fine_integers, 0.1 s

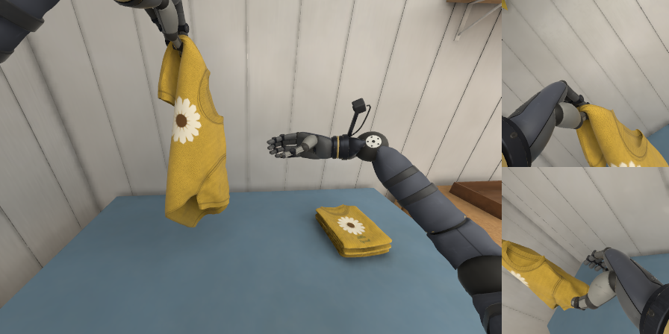R 611 -125 370, -21 96 -18, 98 21 0, 74, tips 15 2 124, 21 91 125, 4 92 125, -13 92 122, -28 92 108. L 599 88 592, 63 -11 -77, -75 14 -64, 0, tips 11 -44 123, 22 -48 125, 4 -53 128, -12 -47 122, -28 -88 110. Base. Head -5 25. Camera 142 -8 539, 90 -8 -42, -9 -100 0
61056,-12467,37032,-11677,-14410,-9754,7436,1475,205,12445,2121,9126,12515,389,9157,12547,-1273,9211,12169,-2763,9223,10814,59880,8753,59242,-16669,19940,-7270,0,1149,-4414,12275,2226,-4829,12506,385,-5326,12821,-1216,-4687,12205,-2780,-8767,10973,0,0,0,-892,4371

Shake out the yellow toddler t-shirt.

61049,-12468,37035,-11677,-14410,-9754,7437,1482,215,12447,2118,9146,12513,396,9231,12538,-1269,9150,12154,-2793,9403,10793,59867,8752,59260,-16668,19939,-7263,0,2056,-8060,10003,1726,-2438,11206,516,-3499,11806,-1218,-4687,12205,-2688,-8816,10957,0,0,4,-897,4372
